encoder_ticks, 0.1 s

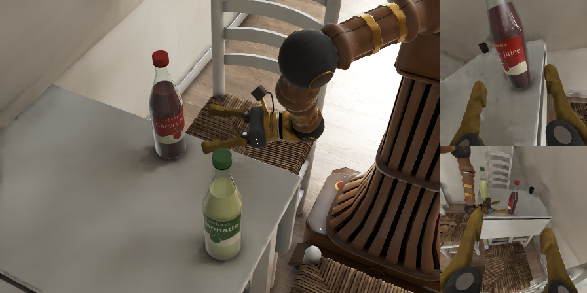R joints 128 37 51 125 90 -8 21, 418 29 1144, 22 92 -33, 96 -26 -7, 100. L joints 90 55 19 113 152 -93 -28, 445 443 860, 92 36 -14, 36 -93 -1, 100. Torso joints 424. Camera 49 1150 1684, 32 -60 -74, -89 -46 -1
3508,2464,2627,3469,3067,1953,2292,100,3068,2669,2265,3337,3772,985,1732,100,424

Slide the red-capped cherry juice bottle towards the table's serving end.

3508,2463,2626,3468,3065,1951,2295,100,3066,2658,2272,3327,3775,996,1733,100,424
